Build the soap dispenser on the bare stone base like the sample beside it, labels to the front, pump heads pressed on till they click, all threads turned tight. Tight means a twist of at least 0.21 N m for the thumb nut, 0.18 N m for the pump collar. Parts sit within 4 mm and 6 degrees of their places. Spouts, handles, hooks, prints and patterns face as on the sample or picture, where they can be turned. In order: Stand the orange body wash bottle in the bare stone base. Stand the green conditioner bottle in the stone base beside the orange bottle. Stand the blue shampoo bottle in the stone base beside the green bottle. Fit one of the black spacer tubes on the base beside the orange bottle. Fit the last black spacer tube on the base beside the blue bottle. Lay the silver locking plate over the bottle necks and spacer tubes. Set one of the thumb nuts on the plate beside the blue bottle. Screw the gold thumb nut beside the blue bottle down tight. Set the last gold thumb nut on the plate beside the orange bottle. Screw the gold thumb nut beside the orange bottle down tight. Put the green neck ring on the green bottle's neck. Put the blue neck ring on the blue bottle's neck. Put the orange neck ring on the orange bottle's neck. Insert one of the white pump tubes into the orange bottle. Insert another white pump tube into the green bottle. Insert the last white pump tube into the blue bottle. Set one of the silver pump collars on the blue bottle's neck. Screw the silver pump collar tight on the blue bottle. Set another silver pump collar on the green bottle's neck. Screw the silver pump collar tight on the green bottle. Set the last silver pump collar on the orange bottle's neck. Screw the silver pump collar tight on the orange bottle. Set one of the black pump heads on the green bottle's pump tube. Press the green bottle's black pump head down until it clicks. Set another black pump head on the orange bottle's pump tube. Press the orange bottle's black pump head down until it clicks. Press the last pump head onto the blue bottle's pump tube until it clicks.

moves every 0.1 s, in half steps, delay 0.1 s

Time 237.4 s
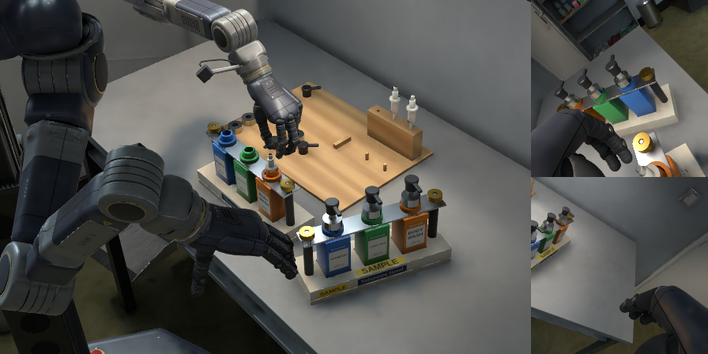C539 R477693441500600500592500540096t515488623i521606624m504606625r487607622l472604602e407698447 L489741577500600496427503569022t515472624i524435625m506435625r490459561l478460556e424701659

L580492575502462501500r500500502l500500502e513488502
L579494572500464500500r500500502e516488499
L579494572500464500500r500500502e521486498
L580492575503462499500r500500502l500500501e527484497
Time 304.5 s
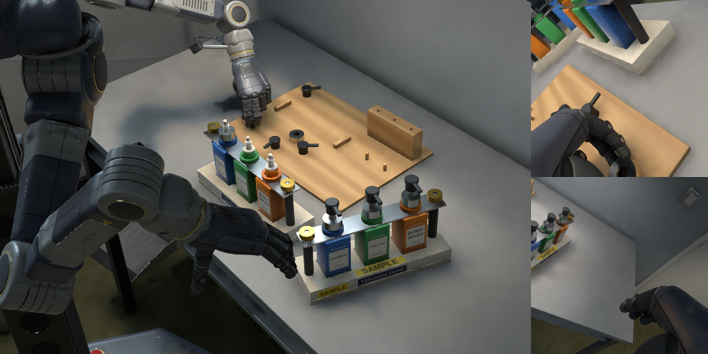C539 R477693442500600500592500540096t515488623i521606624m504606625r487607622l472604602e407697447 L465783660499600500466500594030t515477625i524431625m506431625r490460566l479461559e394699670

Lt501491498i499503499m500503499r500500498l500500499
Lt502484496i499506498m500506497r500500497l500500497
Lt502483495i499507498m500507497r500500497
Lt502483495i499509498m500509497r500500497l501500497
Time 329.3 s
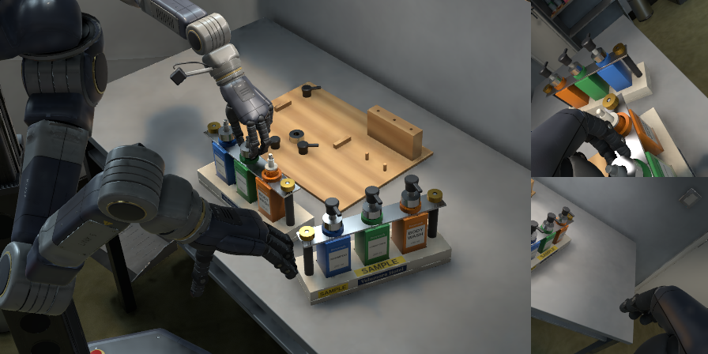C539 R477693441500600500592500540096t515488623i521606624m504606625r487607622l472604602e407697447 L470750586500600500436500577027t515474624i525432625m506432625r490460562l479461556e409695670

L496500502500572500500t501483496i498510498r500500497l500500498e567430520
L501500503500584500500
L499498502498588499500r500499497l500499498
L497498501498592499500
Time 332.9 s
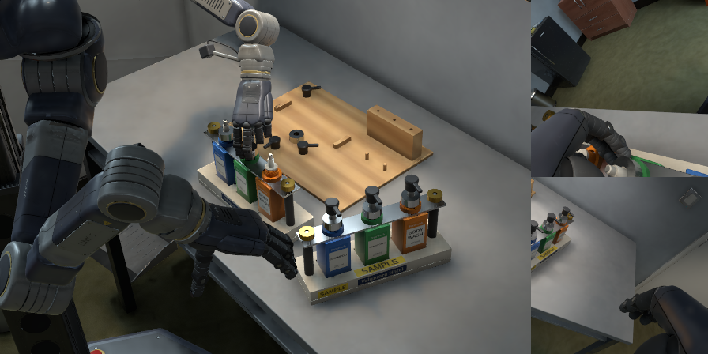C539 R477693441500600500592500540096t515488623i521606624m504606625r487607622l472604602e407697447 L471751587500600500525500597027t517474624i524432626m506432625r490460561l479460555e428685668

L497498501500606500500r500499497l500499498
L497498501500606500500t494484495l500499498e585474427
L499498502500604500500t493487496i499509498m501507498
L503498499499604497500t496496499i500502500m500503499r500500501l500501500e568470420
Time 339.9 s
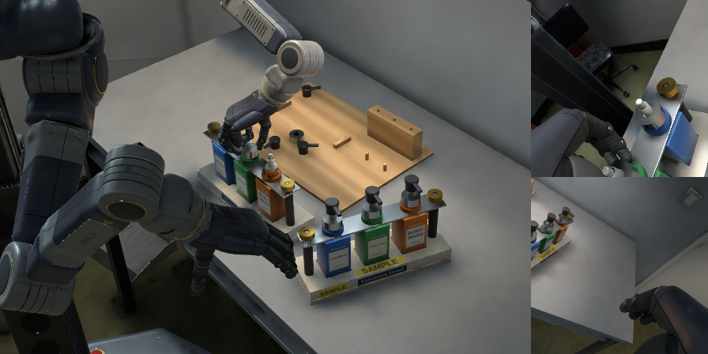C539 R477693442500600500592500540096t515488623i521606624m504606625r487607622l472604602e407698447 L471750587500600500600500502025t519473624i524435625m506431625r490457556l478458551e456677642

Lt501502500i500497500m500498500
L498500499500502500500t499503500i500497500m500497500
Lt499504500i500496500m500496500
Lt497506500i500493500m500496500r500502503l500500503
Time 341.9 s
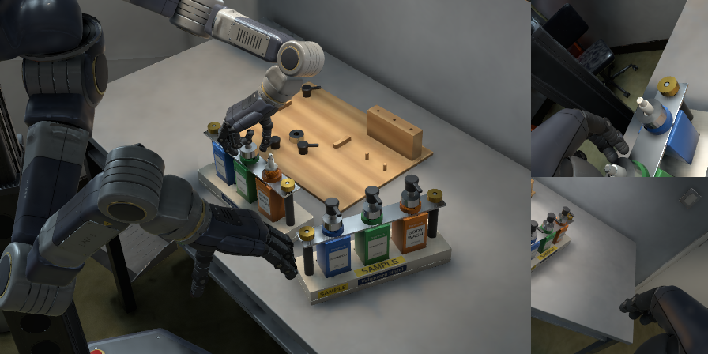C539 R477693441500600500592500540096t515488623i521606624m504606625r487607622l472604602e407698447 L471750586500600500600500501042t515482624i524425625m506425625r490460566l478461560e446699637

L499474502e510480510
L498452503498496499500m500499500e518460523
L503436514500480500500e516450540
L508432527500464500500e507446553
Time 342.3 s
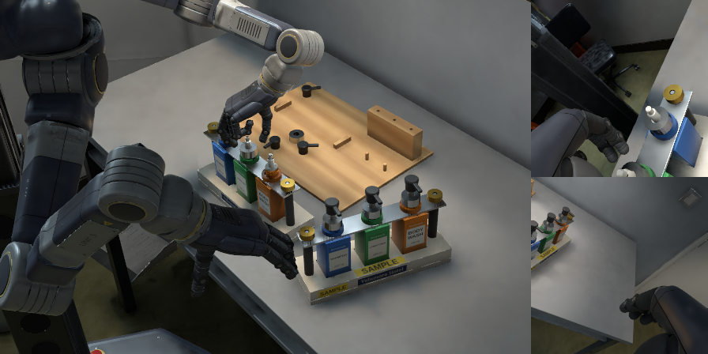C539 R477693441500600500592500540096t515488623i521606624m504606625r487607622l472604602e407697447 L471743587500600500600500504042t515482624i524425625m506425626r490460566l478461560e448695639

L513456538500450500500e491452562
L515488542500442500500e480458564
L516510543500440500500e469474559
L516520543498440499500e457502548
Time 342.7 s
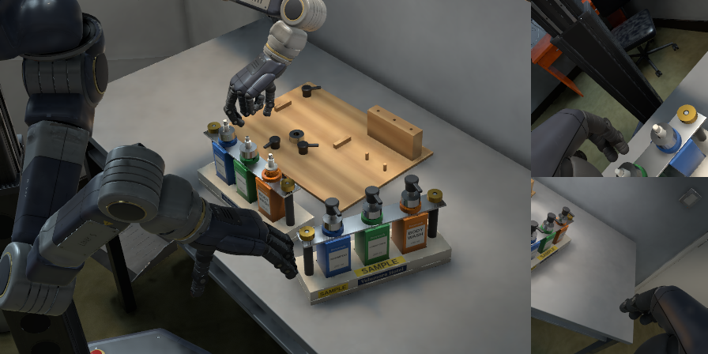C539 R477693441500600500592500540096t515488623i521606624m504606625r487607622l472604602e407698447 L474736595500600501591500542042t515482624i524425625m506424626r490460566l478461560e446685652

L516526543498440499500e448520540
L514528544500440500500e446526533
L515526545500440500500
L516526543498440499500
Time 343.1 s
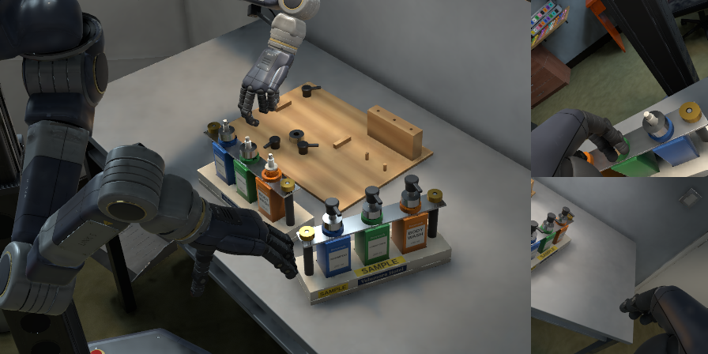C539 R477693441500600500592500540096t515488623i521606624m504606625r487607622l472604602e407697447 L478742604500600500562500579042t515482624i524425625m506424626r490460566l478461560e435687662

L516526543500440500500
L516526543500440500500
L516526543501440498500
L515526542501440498500
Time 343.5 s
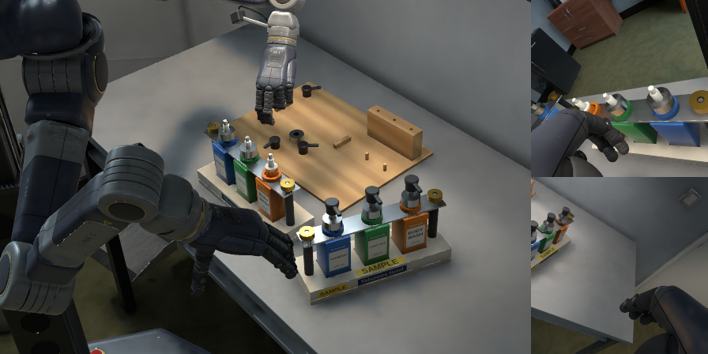C539 R477693441500600500592500540096t515488623i521606624m504606625r487607622l472604602e407698447 L483749615500600500514500599042t515482624i524425625m506424626r490460566l478461560e419695667

L515526542500440500500
L515526542500440500500
L516526543501440498500e451522497
L516528543501440498500e452520496
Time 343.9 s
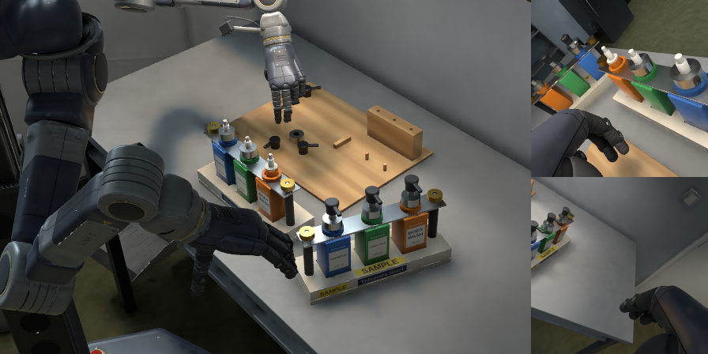C539 R477693441500600500592500540096t515488623i521606624m504606625r487607622l472604602e407697447 L486754623499600500473500596042t515482624i524425625m506424626r490460566l478461560e410700666

L516526543501440498500e455522491
L516526540500440500500e460524487
L516528540500440500500e465522483
L516532540501442498500e469524478
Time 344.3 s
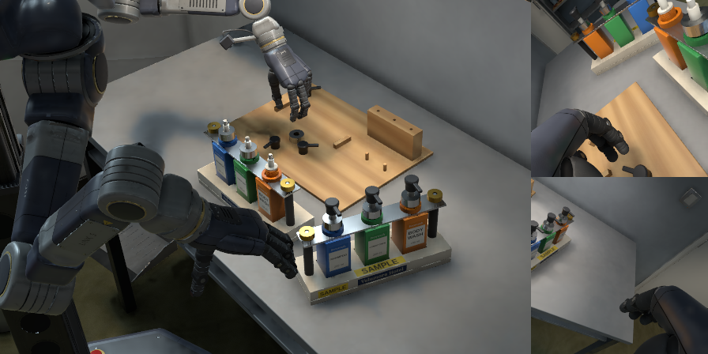C539 R477693441500600500592500540096t515488623i521606624m504606625r487607622l472604602e407697447 L491761633499600500429500570042t515482624i524425625m506424626r490460566l478461560e399706664

L514548539501446498500e477528474
L512564532500454500500e484528470
L506560519500472500500e495522475
L501546506501490498500e500514483
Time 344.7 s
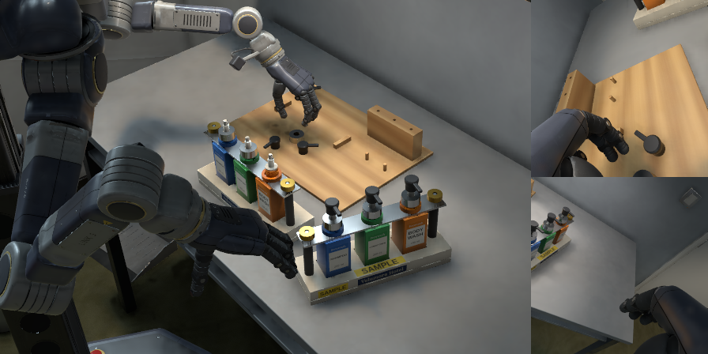C539 R477693441500600500592500540096t515488623i521606624m504606625r487607622l472604602e407698447 L494772640500600499410500544042t515482624i524425625m506424626r490460566l478461560e395711659

L497526501
hold
L497500501500500500500
hold
L499500502500498500500
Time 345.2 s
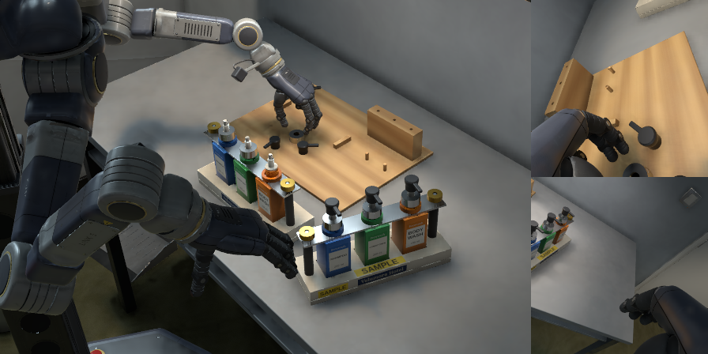C539 R477693441500600500592500540096t515488623i521606624m504606625r487607622l472604602e407698447 L494777640500600500409500542042t515482624i524425625m506424626r490460566l478461560e395713657

L499502502500490500500
L497508501500484500500
L496518499500488500500
L497526501
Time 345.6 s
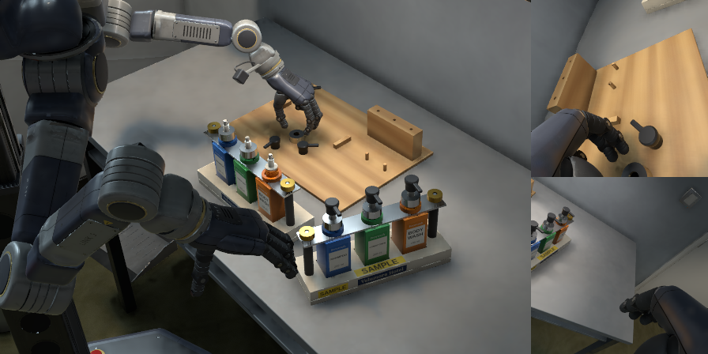C539 R477693441500600500592500540096t515488623i521606624m504606625r487607622l472604602e407698447 L494778640500600500407500536042t515482624i524425625m506424626r490460566l478461560e394714655

L497526501
L499518502t500497501i500504500m500505500
L499510502500498500500t500496501i500505500
Lt500496500i500505500m500506500
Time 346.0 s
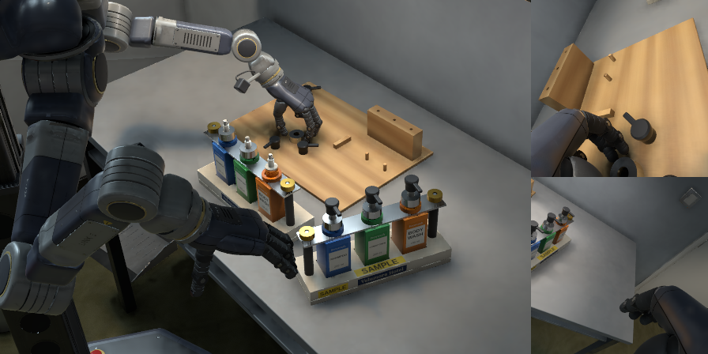C539 R477693441500600500592500540096t515488623i521606624m504606625r487607622l472604602e407698447 L494783640500600500406500534041t515481624i524426625m506425626r490460566l478461560e395715653

Lt500495500i500505500m500506500
Lt500494500i500505500m500506500
L497498501500502500500t500499500i500505500m500506500
Lt500496499i499501500m500502499
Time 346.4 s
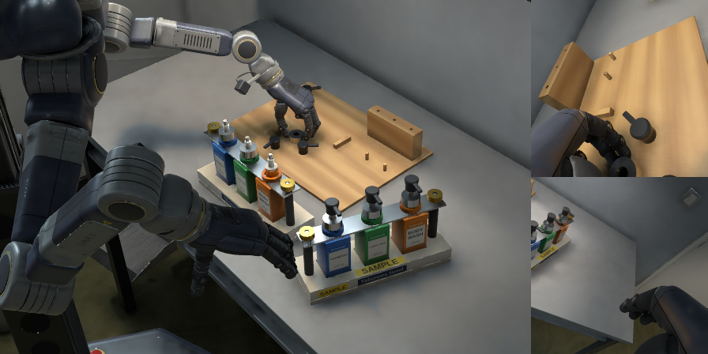C539 R477693441500600500592500540096t515488623i521606624m504606625r487607622l472604602e407698447 L494783640500600500406500533030t515477625i524432626m506432626r490460566l478461560e395715653

Lt501488497i499503499m500504498r500499498l501499498
Lt502481495i499505498m500506497r500500497
L499496502i499508498m499508497r500500497l501499497
L498474499t501483496i499509498m499510497r500500497
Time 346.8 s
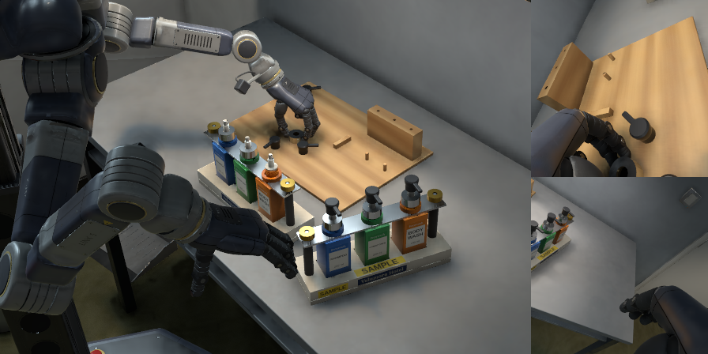C539 R477693441500600500592500540096t515488623i521606624m504606625r487607622l472604602e407698447 L494783640500600500406500534028t516475624i524432625m507432626r490460564l479460558e395715653

L497448493500498500500r500500497l500500498
L494430474500492500500r500500497l500500498
L490422452500486500500r500500497l500500498e482506490
L486428429500480500500
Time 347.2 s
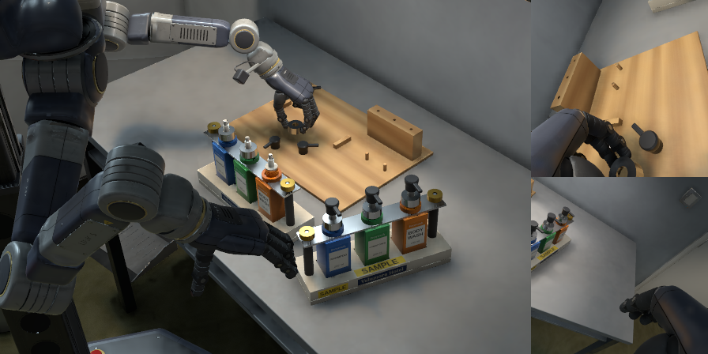C539 R477693442500600500592500540096t515488623i521606624m504606625r487607622l472604602e407697447 L493771636500600500405500530027t516475624i524433625m506433626r490460560l479460555e391715653

L484442414500476500500r500499497l500499498
L485448409500474500500
L485448409500472500500
L484448411500472500500r499499499l500499498
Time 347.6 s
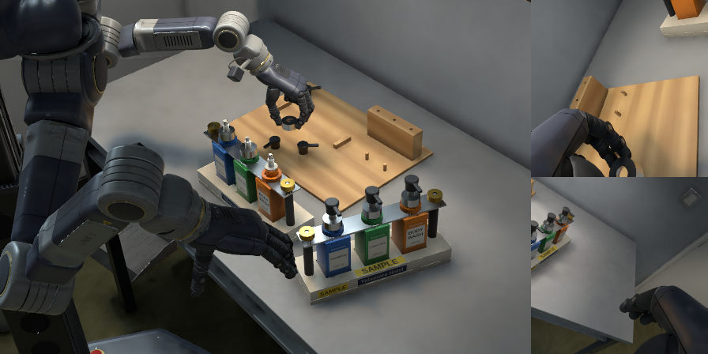C539 R477693441500600500592500540096t515488623i521606624m504606625r487607622l472604602e407697447 L490758617500600500401500512027t516475624i524433625m506433626r490459557l478459553e391722640

L483450413500474500500
L483452415500474500500e540510467
L485454416500474500500t500482496r500498499e561498496
L485454419500476500500e580490504
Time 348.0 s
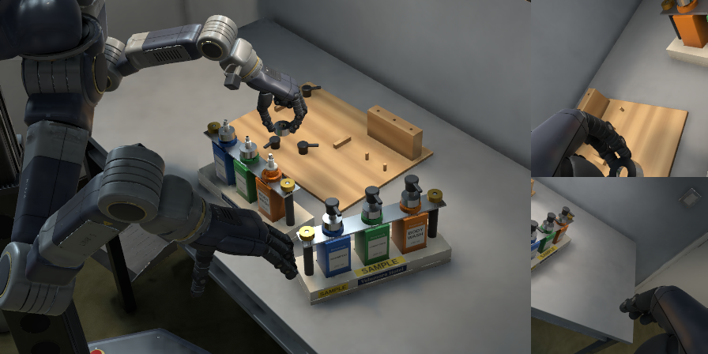C539 R477693441500600500592500540096t515488623i521606624m504606625r487607622l472604602e407697447 L487749600500600500400500494027t516475624i524433625m506433626r490458556l478458551e395725632

L485454419499478502500e593484496
L483454415499476502500e603478484
L483454413500476500500e609472466
L485474426500480500500
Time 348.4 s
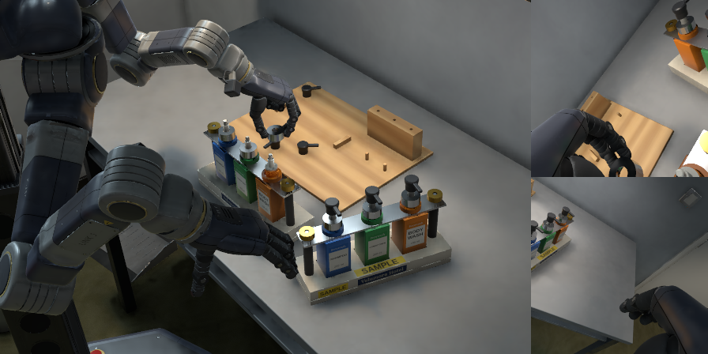C539 R478693441500600500592500540096t515488623i521606624m504606625r487607622l472604602e407697447 L485739582500600500403500475027t515475625i524433625m506433626r490457556l478458551e415722631

L490506454500488500500
L494518481
hold
L496502502498500499500
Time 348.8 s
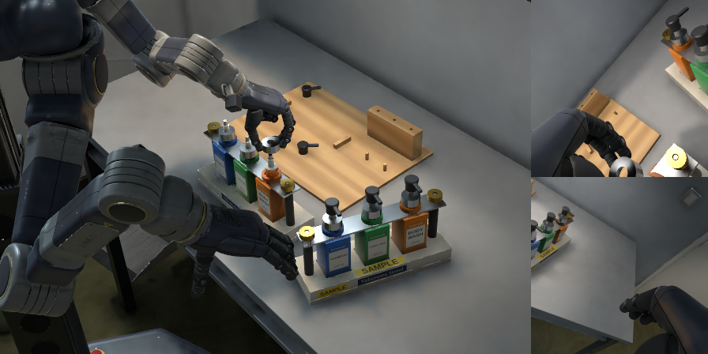C539 R477694441500600500592500540096t515488623i521606624m504606625r487607622l472604602e407698447 L483737571500600501406500465027t515475625i524433625m506433626r490457556l478458551e425720625

hold
hold
L497500501
L494504501
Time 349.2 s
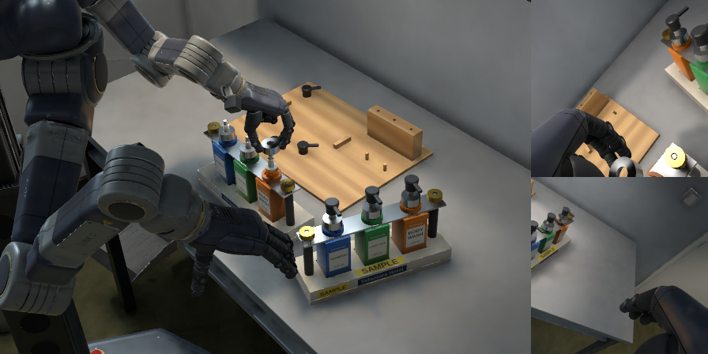C539 R477693441500600500592500540096t515488623i521606624m504606625r487607622l472604602e407698447 L483738571500600500406500465027t515475625i524433625m506433626r490457556l478458551e424720625

L493510503
L495514504
L496518502
L497522501
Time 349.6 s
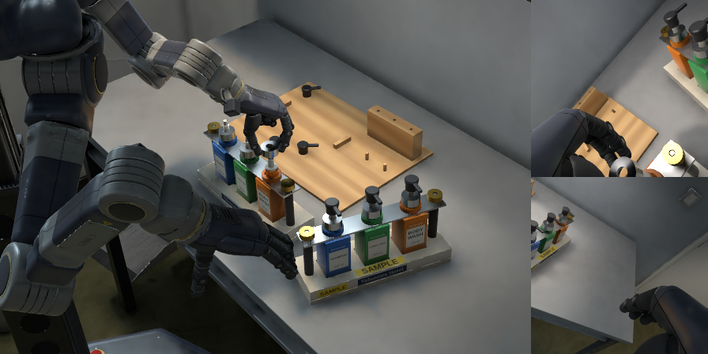C539 R477693441500600500592500540096t515488623i521606624m504606625r487607622l472604602e407697447 L482740571500600500406500465027t515475625i524433625m506433626r490457556l478458551e422721625

L499528502
L499532502
L496530502
L496522502
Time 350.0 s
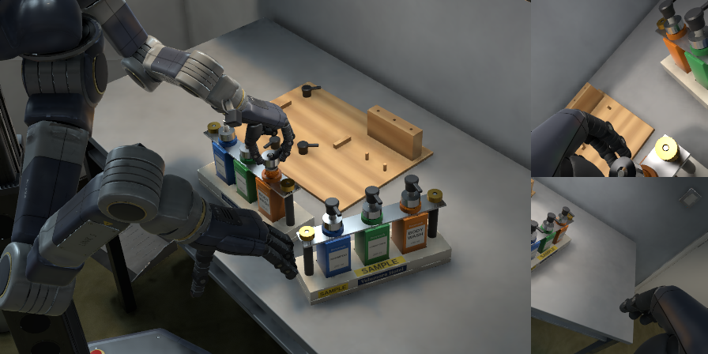C539 R477693441500600500592500540096t515488623i521606624m504606625r487607622l472604602e407697447 L482746571500600500406500466027t515475625i524433625m506433626r490457556l478458551e419722625

L497512501
L499504502
hold
hold
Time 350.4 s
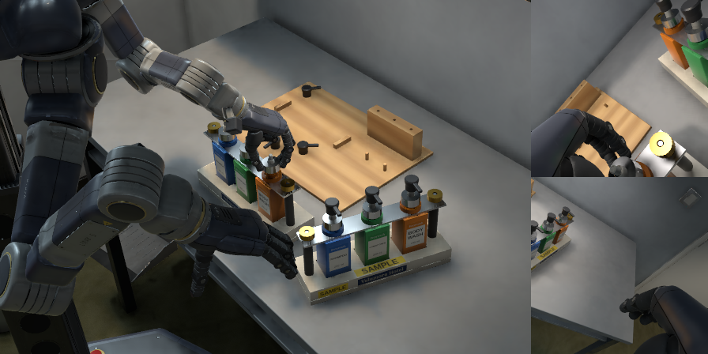C539 R477693441500600500592500540096t515488623i521606624m504606625r487607622l472604602e407697447 L482749571500600500406500466027t515475625i524433625m506433626r490457556l478458551e416723625

hold
L498502503499544502500e475502526
L497502501499588502500
L496502502500604500500e461492563
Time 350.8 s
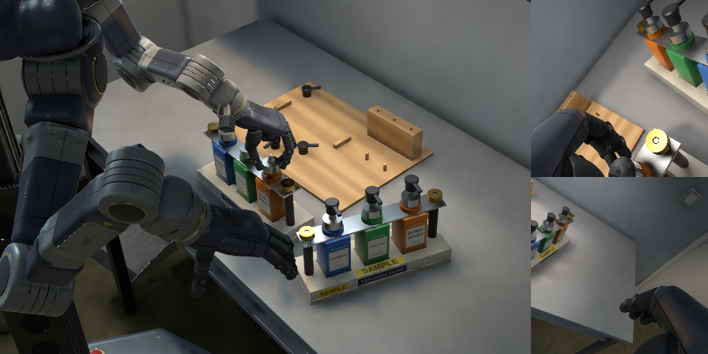C539 R477694441500600500592500540096t515488623i521606624m504606625r487607622l472604602e407698447 L482749571499600500401499487027t515475625i524433625m506433626r490457556l478458551e414723627

L497502501500608500500
L497502501500608500500e530450594
L494504501500606500500
L495504504499604502500
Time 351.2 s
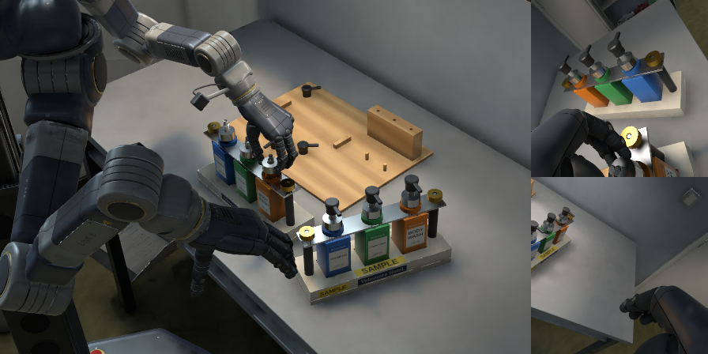C539 R477693441500600500592500540096t515488623i521606624m504606625r487607622l472604602e407697447 L482749571500600501428499570027t515475625i524433625m506433626r490457556l478458551e416714648

L496504502499604502500
L496504502499606502500
L498502503499608502500
L498502503499610502500
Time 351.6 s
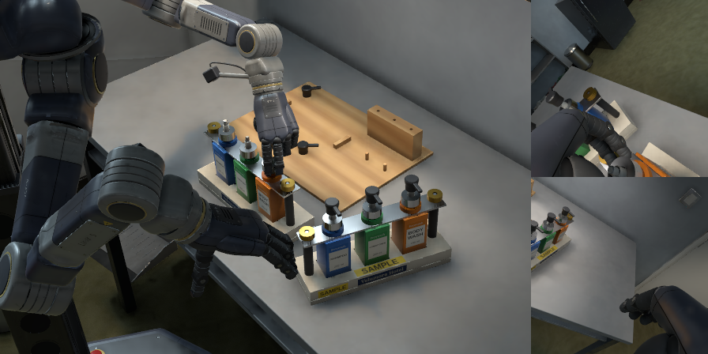C539 R477693441500600500592500540096t515488623i521606624m504606625r487607622l472604602e407698447 L482749571500600501499499600027t515475625i524433625m505433626r490457556l478458551e433700653

L496502502497610501500t501484496m501509497
L496502502497610501500t500493498i499504499m500504498
L496502502500608500500t500501500i500499500m499500500e581452422
L497500501500576500500t500501500i500498500m499498500
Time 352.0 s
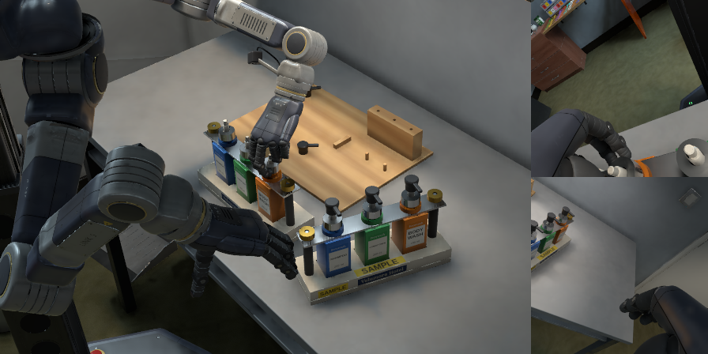C539 R477693441500600500592500540096t515488623i521606624m504606625r487607622l472604602e407697447 L482750571500600500572500569029t515476624i524432625m505433625r490457556l478458551e450691640

Lt500502500i500497500m500497500
L496498502500478500500t500503500i500496500m500496500
L495498504500432500500t500505500i500495500m501494500r500501502l500501501
L498498503500408500500t500503500r500502506l501502505e437536566
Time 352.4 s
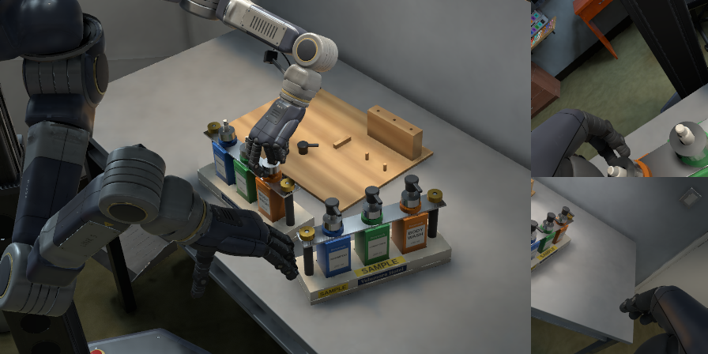C539 R478694441500600500592500540096t515488623i521606624m504606625r487607622l472604602e407698447 L482750571500600500571500571035t515479625i524428625m505429625r490457556l478458551e451690639

L499496502500402500500t500501500r500501504l500501504
L497496501500400500500r500503504l501502504
L497498501500400500500r500502504l501502503e424534540
L496500499500400500500l501501503
